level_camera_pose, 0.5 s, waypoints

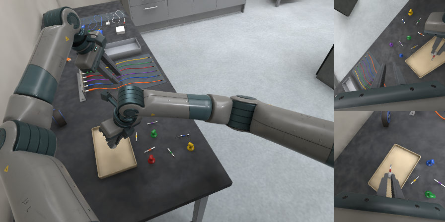R -226 608 419, -43 90 11, 67 23 71, 13. L -213 456 612, 29 92 27, -21 34 -92, 26. Camera 682, -4 73 68, 100 5 0
R443652355457590511567523571013 L447614403529592527479534408026

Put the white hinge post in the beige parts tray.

R441662355459590514572522566000 L446614403528592528479534408026
